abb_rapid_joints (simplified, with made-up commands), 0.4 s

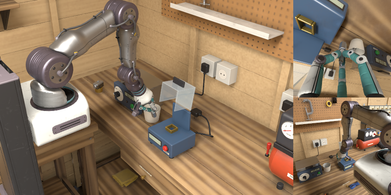R joints -7 64 118 -33 -82, 476 51 139, 50 6 -86, 0 100 7, 6, tips 0 -9 123, 7 4 123, -10 6 123. Torso joints 872. Camera -270 -896 899, 52 69 -51, 79 -61 -1
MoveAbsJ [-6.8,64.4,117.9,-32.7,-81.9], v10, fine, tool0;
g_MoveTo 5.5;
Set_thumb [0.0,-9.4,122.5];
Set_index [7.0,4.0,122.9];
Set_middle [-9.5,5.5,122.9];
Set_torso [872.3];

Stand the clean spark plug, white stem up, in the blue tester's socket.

MoveAbsJ [0.7,60.5,134.4,-47.1,-73.2], v200, fine, tool0;
g_MoveTo 0.0;
Set_thumb [0.0,2.0,116.1];
Set_index [-8.9,-4.9,112.1];
Set_middle [6.9,-4.4,111.5];
